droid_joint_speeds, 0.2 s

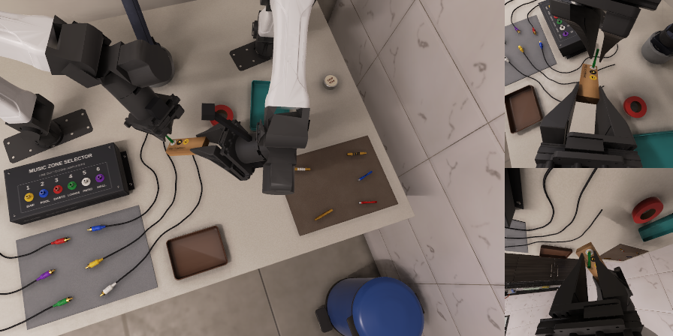R joints 61 -14 120 43 107 25, 233 -54 119, 49 29 -82, -52 85 -1, 18. L joints 28 25 89 72 42 68, 292 1 140, -41 -62 -67, -72 67 -18, 33. Camera 559 -65 811, -24 20 -95, 46 89 7

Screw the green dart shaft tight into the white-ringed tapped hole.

[0.37, 0.14, -0.04, 0.00, 0.22, -1.87, 0.76, 0.00, 0.00, 0.00, 0.00, 0.00, 0.00, 0.62]
